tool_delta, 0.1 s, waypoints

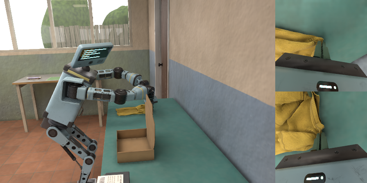R 105 668 1766, 11 96 26, 97 -16 18, 3. L 89 668 1887, 20 96 -19, 96 -16 23, 3. Base. Camera 693, -1 27 96, 100 3 0

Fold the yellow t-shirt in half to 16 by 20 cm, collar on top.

R499500501498500500499 L501500501500500500498 B500500500
